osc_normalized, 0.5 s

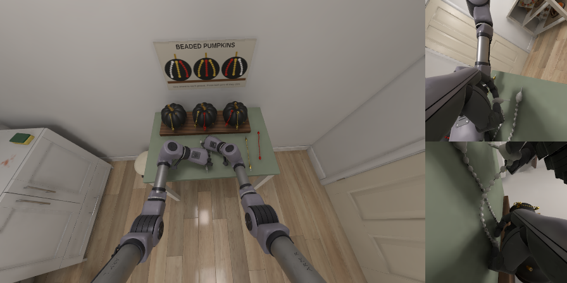R 665 15 823, 68 2 -73, 12 98 15, 10, tips 15 29 108, 22 64 109, 5 43 74, -11 40 66, -27 38 59. L 525 29 869, 31 -39 -87, 37 89 -26, 2, tips 16 -34 108, 22 -56 109, 5 -45 63, -12 -43 56, -28 -40 51. Base. Head 0 60. Camera 227 0 1592, 50 0 -87, 0 -100 0

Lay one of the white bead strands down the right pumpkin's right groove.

[-0.003, 0.001, -0.011, 0.000, 0.000, 0.000, 0.98, 0.006, 0.039, -0.017, -0.004, -0.037, -0.023, 0.000, 0.004, -0.029, 0.001, -0.001, -0.027, 0.002, 0.000, -0.019, 0.000, 0.000, 0.000, 0.000, 0.000, 0.000, 1.00, 0.000, 0.000, 0.000, 0.000, 0.000, 0.000, 0.000, 0.000, 0.000, 0.000, 0.000, 0.000, 0.000, 0.000, 0.000, 0.000, 0.000, 0.000, 0.000, 0.000]
